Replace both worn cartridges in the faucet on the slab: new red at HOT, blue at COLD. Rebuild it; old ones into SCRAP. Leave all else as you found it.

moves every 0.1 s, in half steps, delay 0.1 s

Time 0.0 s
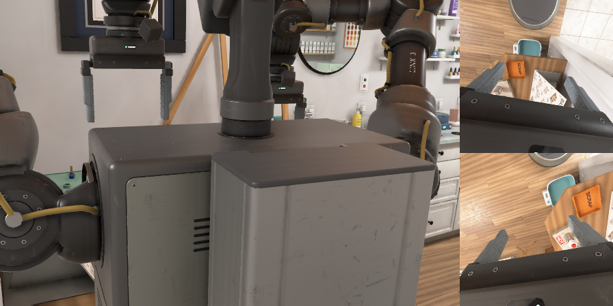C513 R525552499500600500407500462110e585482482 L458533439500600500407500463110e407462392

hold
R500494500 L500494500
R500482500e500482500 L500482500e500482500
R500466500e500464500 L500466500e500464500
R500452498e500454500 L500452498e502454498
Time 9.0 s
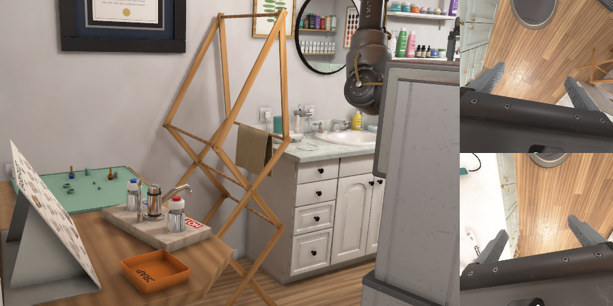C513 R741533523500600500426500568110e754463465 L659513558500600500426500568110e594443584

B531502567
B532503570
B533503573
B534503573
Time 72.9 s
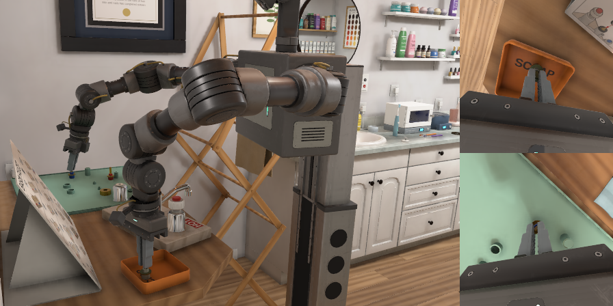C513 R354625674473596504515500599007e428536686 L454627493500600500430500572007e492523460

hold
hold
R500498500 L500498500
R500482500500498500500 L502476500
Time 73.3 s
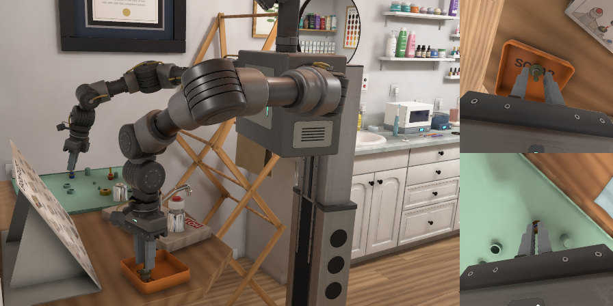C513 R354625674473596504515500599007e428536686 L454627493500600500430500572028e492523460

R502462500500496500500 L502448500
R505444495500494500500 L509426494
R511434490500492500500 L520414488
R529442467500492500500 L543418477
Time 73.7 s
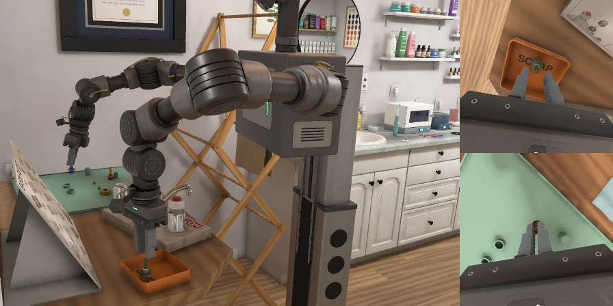C513 R354617674473596503511500599007e429530689 L455616492500600500430500572028e496513457

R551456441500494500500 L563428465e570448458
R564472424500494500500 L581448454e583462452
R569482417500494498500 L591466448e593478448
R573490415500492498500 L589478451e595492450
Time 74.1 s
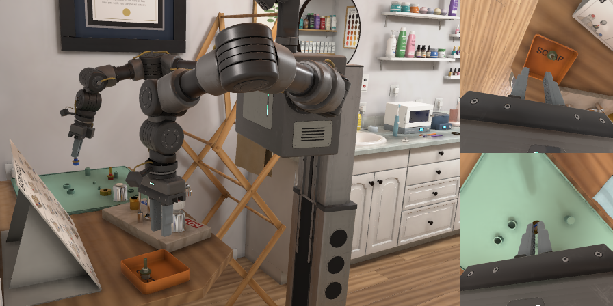C513 R365609662472596502507500600007e431525694 L469602484500600500430500572028e514505447

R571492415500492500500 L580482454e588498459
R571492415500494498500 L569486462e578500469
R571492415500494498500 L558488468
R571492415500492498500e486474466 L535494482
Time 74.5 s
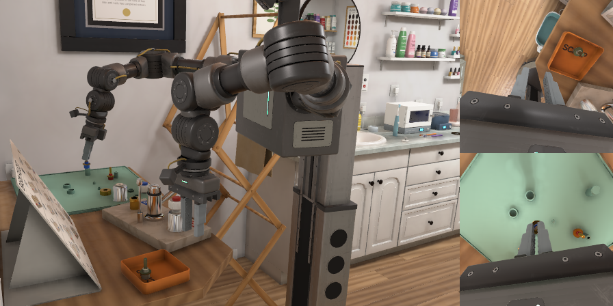C513 R380607644472596501502500600007e430524691 L486598475500600500430500572028e531506440

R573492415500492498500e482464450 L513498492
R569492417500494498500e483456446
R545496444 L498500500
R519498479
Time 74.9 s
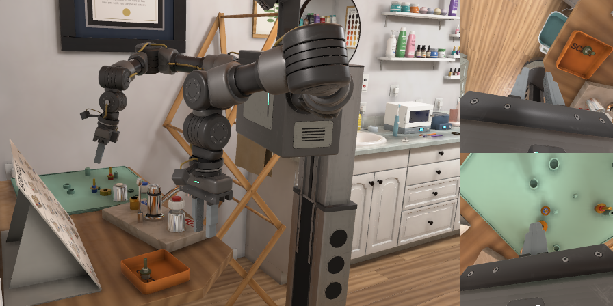C513 R394605627472596499496500600000e427516681 L488598474500600500430500572028e533506439

hold
hold
R493508509499486496500
R486516514500472490500
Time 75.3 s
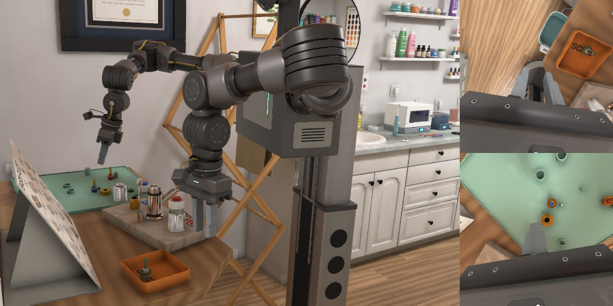C513 R395605626473596499496500600000e427517682 L488598474500600500430500572028e533506439

R481520519502466488500
R481520521502466488511
R483520521502466488500
R483520521504468487519
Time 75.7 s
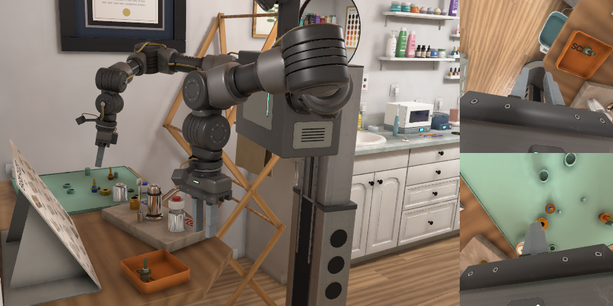C513 R392609629481598495475500597002e427519684 L488598474500600500430500572028e533506439

R483520521504468489500
R485522519504466489507
R487524518507466491500
R487528518509466490500
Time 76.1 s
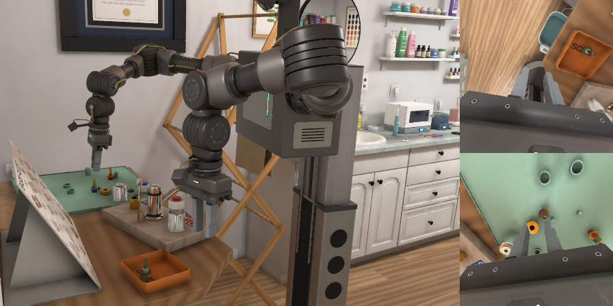C513 R388613633491599495452501588028e427521683 L488598474500600500430500572028e533506439

R489530516509468490500
R494528511507470491500
R497518507503480495500
hold
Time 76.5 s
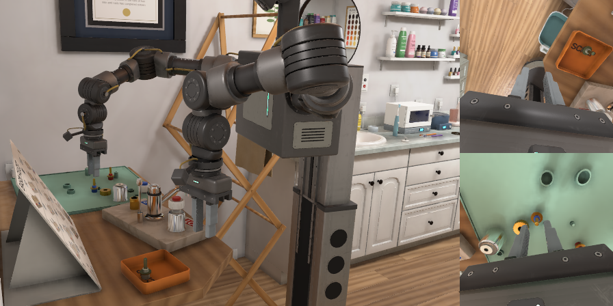C513 R386619637499600499433500574028e425523677 L488598474500600500430500572028e533506439

hold
hold
R500514498
R500530498502500500500
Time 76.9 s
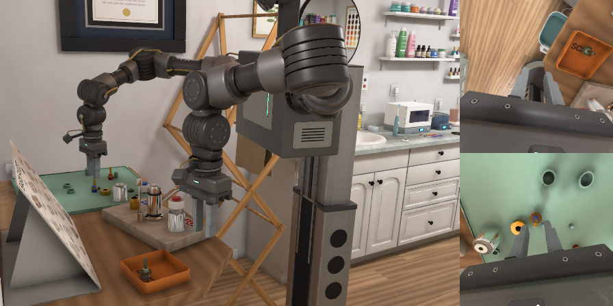C513 R386620637500600499430500572028e424524677 L488598474500600500430500572028e533506439

R500532498
R502522498
R502510500
hold
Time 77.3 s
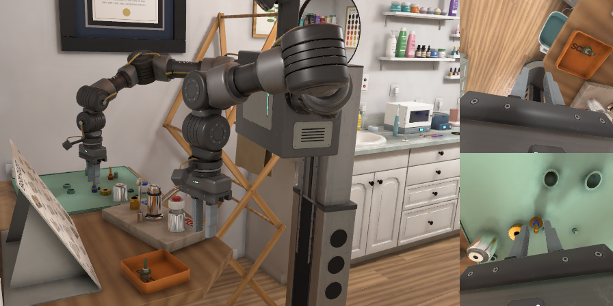C513 R386626637500600500430500571028e424527675 L488598474500600500430500572028e533506439

hold
R500500500500500500472
hold
hold
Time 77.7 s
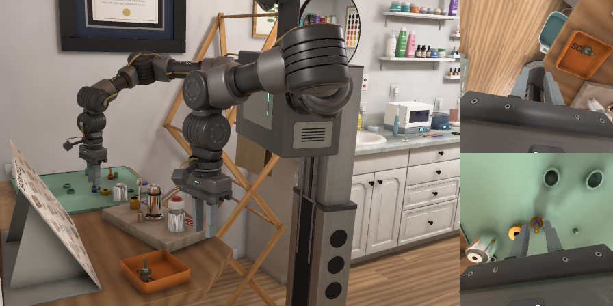C513 R386626637500600500430500571018e424527675 L488598474500600500430500572028e533506439

hold
hold
R500500500
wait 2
R500480500
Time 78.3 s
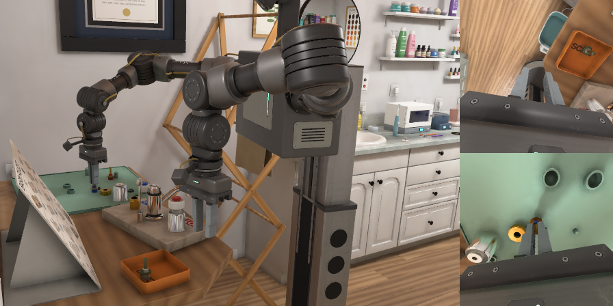C513 R386626637500600500430500571007e424527675 L488598474500600500430500572028e533506439

R500458500e503468504
R503440495
R512436488
R531442466
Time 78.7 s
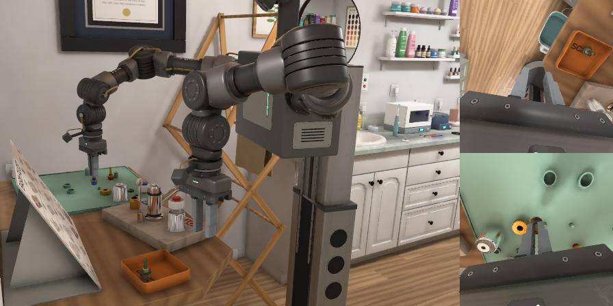C513 R386617636500600500430500572007e424522676 L488598474500600500430500572028e533506439

R549456443
R563470427
R568478420
R570482419
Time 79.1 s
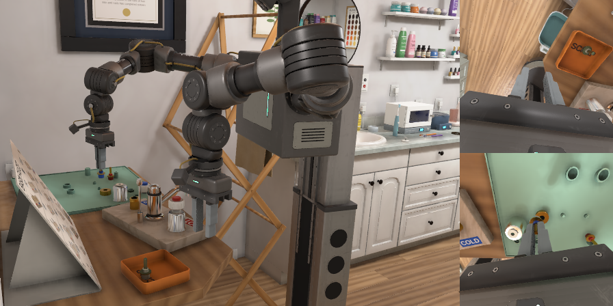C513 R399608622500600500430499572007e424516672 L488598474500600500430500572028e533506439

R570484419e492486451
R570486421e493484444
R570484419e497470432
R572484419e500468425
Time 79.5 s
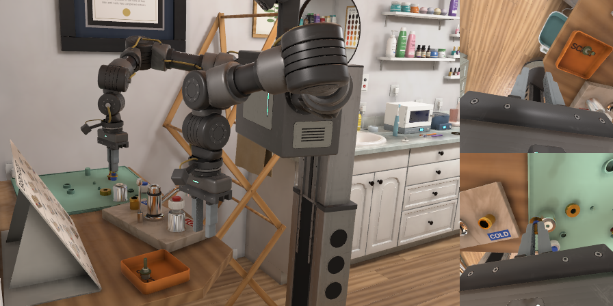C513 R414605605500600500430500572007e423512660 L488598474500600500430500572028e532506439

R570484419
R564490424
R556500436
R545514452
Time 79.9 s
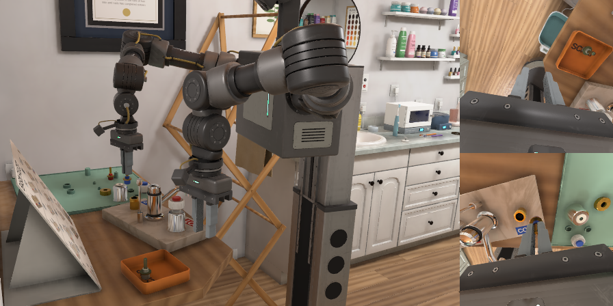C513 R426603591500600501430499572007e423509648 L489598474500600500430500572028e533506439

R531526466
R515530481
R503528493
R500516500
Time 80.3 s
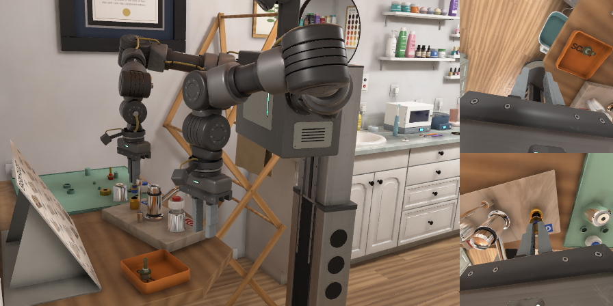C513 R431608584500600500430500571007e423513639 L488598474500600500430500572028e533506439

R500506502
hold
hold
R500500500
R500504500
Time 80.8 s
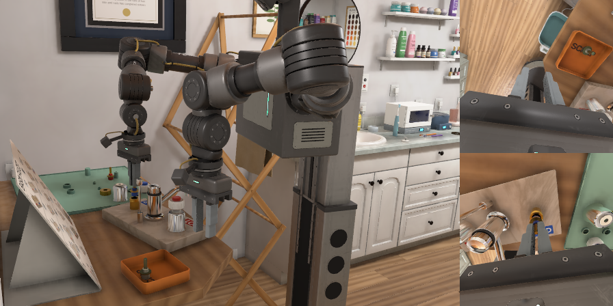C513 R431609584500600500430500571007e423515639 L488598474500600500430500572028e533506439

R500508502
R500510502
R500510500
R500510500
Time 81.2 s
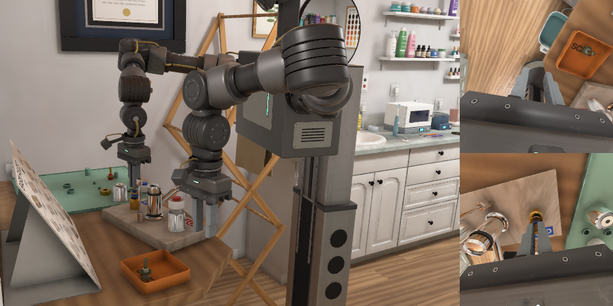C513 R431611585500600500430500571007e422516638 L488598474500600500430500572028e533506439

R500510500
R500512500
R500512500
R500512500
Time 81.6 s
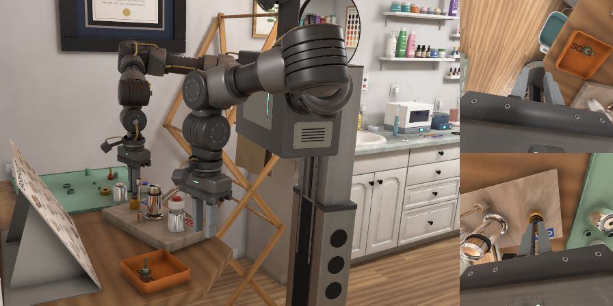C513 R431614585500600500430500571007e422518638 L488598474500600500430500572028e533506439

R500508500
hold
hold
R500500500500500500521
hold
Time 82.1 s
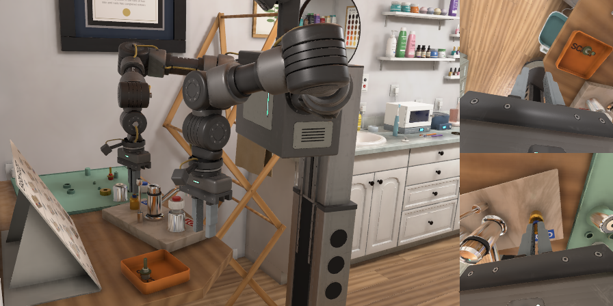C513 R431615584500600500430500571007e422519638 L488598474500600500430500572028e533506439

hold
hold
hold
hold
R500494502
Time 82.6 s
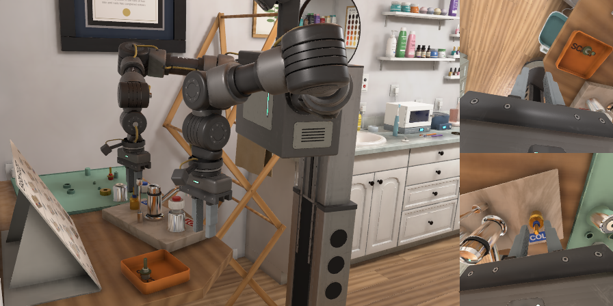C513 R431615584500600500430500571028e422519638 L488598474500600500430500572028e533506439

R500468502
R506442497e507450503
R520428487
R542430473500500500510
